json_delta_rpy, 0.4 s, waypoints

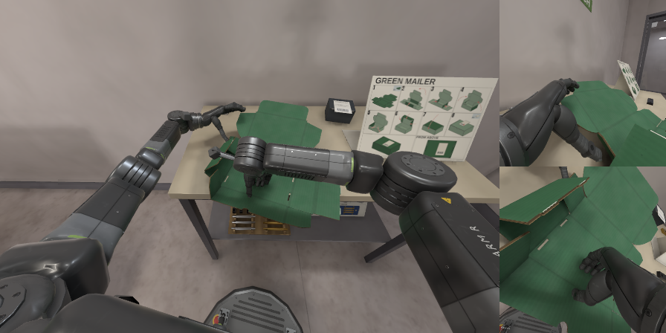R 431 94 902, -20 2 -98, 98 -8 -20, 42, tips 15 18 124, 21 75 125, 4 75 125, -12 76 121, -27 78 109. L 670 215 979, 4 -85 -52, -80 29 -53, 96, tips 15 27 115, 21 -119 115, 4 -121 117, -12 -121 113, -28 -117 92. Base. Head 13 45. Camera 91 21 1384, 66 16 -73, 23 -97 -1

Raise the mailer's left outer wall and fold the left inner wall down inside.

{"right": {"position": {"x": -0.5, "y": -0.8, "z": -4.0}, "rotation": {"roll": -0.3, "pitch": 0.6, "yaw": -0.1}, "grip": 0.49, "thumb": {"thumb_x": 0.4, "thumb_y": -0.2, "thumb_z": 0.4}, "index": {"index_x": 0.1, "index_y": 9.0, "index_z": 2.0}, "middle": {"middle_x": -0.1, "middle_y": 0.2, "middle_z": 0.4}, "ring": {"ring_x": -0.1, "ring_y": 0.6, "ring_z": 0.1}, "little": {"little_x": 0.3, "little_y": -0.4, "little_z": -0.2}}, "left": {"position": {"x": -11.0, "y": -54.7, "z": -1.4}, "rotation": {"roll": 0.2, "pitch": 0.0, "yaw": -0.3}, "thumb": {"thumb_x": 0.2, "thumb_y": 0.9, "thumb_z": -1.0}, "index": {"index_x": 0.6, "index_y": 0.3, "index_z": 0.9}, "middle": {"middle_x": 0.8, "middle_y": 0.2, "middle_z": -0.1}, "ring": {"ring_x": -0.1, "ring_y": 0.1, "ring_z": -0.1}, "little": {"little_x": 0.1, "little_y": 0.0, "little_z": -0.2}}, "base": {"forward": 0.2, "left": -0.1, "turn_left": 0.0}, "head": {"pan": -0.7, "tilt": -0.2}}
